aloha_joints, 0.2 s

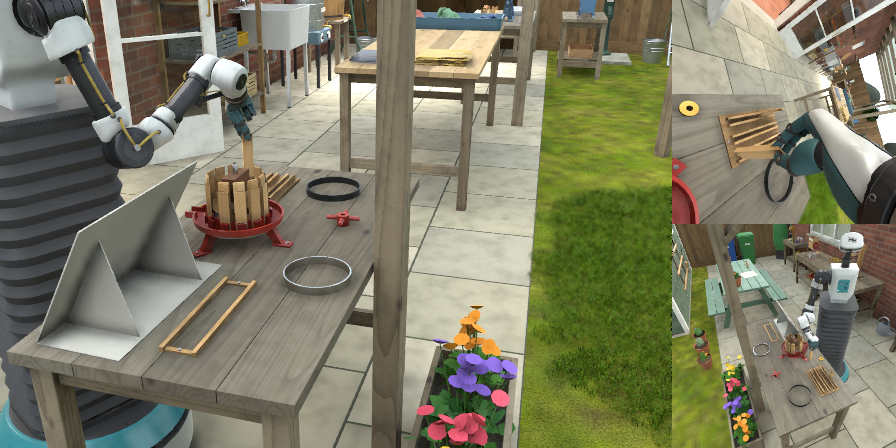R joints 9 15 117 41 -87 -58, 468 -219 986, 33 -12 -94, 40 92 3, 2, tips 15 38 125, 24 54 126, 6 55 126, -10 41 58, -22 41 52. Torso joints 461. Base. Camera -606 -1721 1509, 63 67 -40, 72 -69 -1
[0.158, 0.270, 2.038, 0.714, -1.526, -1.014, 0.02, 0.015, 0.038, 0.125, 0.024, 0.054, 0.126, 0.006, 0.055, 0.126, -0.010, 0.041, 0.058, -0.022, 0.041, 0.052, 0.461, 0.000, 0.000, 0.000]

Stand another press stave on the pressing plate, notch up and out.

[0.085, 0.315, 2.098, 0.643, -1.446, -0.856, 0.01, 0.016, 0.047, 0.122, 0.023, 0.050, 0.124, 0.006, 0.050, 0.124, -0.010, 0.042, 0.058, -0.021, 0.041, 0.053, 0.461, 0.000, 0.000, 0.000]
